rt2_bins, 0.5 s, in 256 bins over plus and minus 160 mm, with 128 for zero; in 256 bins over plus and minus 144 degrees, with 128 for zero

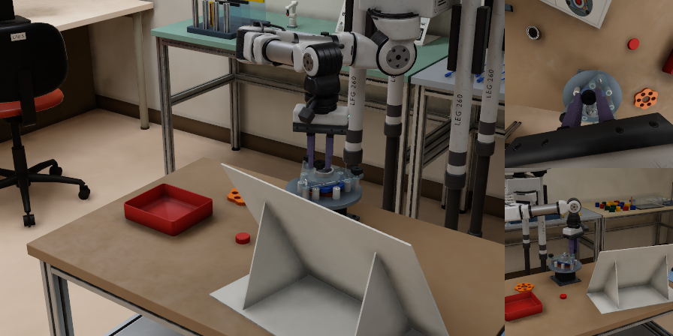R 704 56 954, 0 0 -100, 38 -93 0, 24. Base. Camera 2000 778 1591, -75 -52 -40, -56 83 -1

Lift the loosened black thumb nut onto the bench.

0 72 197 120 128 128 98 255 128 128 128
